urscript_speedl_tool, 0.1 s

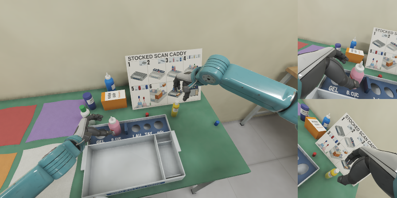R 142 443 425, 0 100 0, -34 0 94, 54, tips 15 12 125, 22 82 125, 4 82 126. L -188 509 301, 60 64 48, 62 0 -78, 75, tips 15 -2 124, 21 -92 125, 4 -92 125. Base. Head 0 49. Camera 647, 0 75 66, 100 0 0

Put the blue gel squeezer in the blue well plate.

speedl(in_tool([0.000, 0.000, 0.000, 0.00, 0.00, 0.00]), a=5) # right
rq_move(110) # right
set_thumb([0.000, 0.000, 0.000]) # right
set_index([0.000, 0.000, 0.000]) # right
set_middle([0.000, 0.000, 0.000]) # right
speedl(in_tool([0.088, -0.129, -0.073, 0.41, 0.13, -0.27]), a=5) # left
rq_move(51) # left
set_thumb([0.000, 0.000, 0.000]) # left
set_index([-0.001, -0.009, 0.000]) # left
set_middle([0.000, 0.000, 0.000]) # left
set_base([0.000, 0.000, 0.00])
set_head([0.00, 0.00])
